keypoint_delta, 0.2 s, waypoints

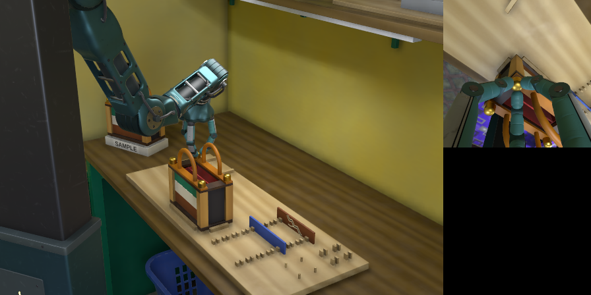R -73 644 1495, 0 100 0, 67 -1 -74, 13, tips 0 -15 152, 13 7 152, -13 8 152. Base. Camera 813, 0 39 92, 100 1 0

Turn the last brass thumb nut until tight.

R500502500515500503482500496t500500500i499500500m501500500 B500500500
